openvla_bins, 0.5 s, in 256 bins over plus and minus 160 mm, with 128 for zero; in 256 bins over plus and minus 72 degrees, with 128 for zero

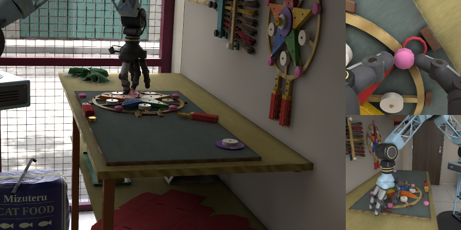R -174 -118 2348, -6 97 21, 42 -17 89, 28, tips 0 -26 175, 30 95 177, 0 26 178, -30 96 175. Base. Camera 517, 5 -97 -25

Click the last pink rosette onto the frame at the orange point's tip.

128 117 124 128 128 128 69 128 123 129 128 143 119 128 132 129 128 145 118 128 128 128
